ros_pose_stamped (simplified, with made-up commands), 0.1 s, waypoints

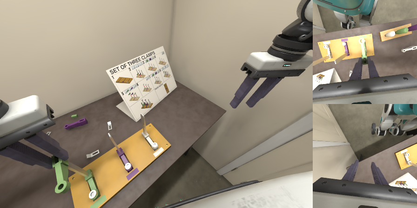R 339 -370 1068, 0 0 -100, 15 99 0, 50. L 294 210 1043, -2 -1 -100, -44 90 0, 20. Base. Camera 149 -18 1337, 68 -15 -72, -22 -97 0
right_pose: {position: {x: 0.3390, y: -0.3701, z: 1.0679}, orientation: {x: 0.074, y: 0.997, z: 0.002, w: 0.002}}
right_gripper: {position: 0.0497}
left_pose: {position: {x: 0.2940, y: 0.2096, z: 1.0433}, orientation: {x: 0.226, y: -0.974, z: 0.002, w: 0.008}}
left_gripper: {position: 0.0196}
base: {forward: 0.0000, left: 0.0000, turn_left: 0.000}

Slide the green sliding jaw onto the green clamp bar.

right_pose: {position: {x: 0.3385, y: -0.3704, z: 1.0681}, orientation: {x: 0.074, y: 0.997, z: 0.002, w: 0.002}}
left_pose: {position: {x: 0.2942, y: 0.2095, z: 1.0176}, orientation: {x: 0.230, y: -0.973, z: 0.003, w: 0.009}}
left_gripper: {position: 0.0000}
base: {forward: -0.0003, left: 0.0000, turn_left: 0.000}
